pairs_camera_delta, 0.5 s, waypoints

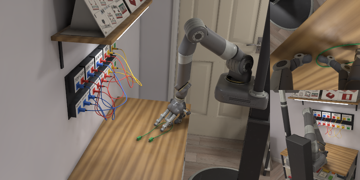R 245 214 2059, -14 86 49, -80 19 -56, 16, tips 0 -21 158, 30 125 157, 0 19 160, -30 125 157. Base. Camera 1852, 1 -91 -42

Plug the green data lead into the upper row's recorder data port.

position x=-3 y=+1 z=-2 rotation rx=+0.1 ry=+0.1 rz=+0.0 grip=+15 thumb thumb_x=+0 thumb_y=-11 thumb_z=+2 index index_x=+0 index_y=+1 index_z=-1 middle middle_x=+0 middle_y=+4 middle_z=+0 ring ring_x=+0 ring_y=+0 ring_z=+0 | base forward=+0 left=+0 turn_left=+0.0
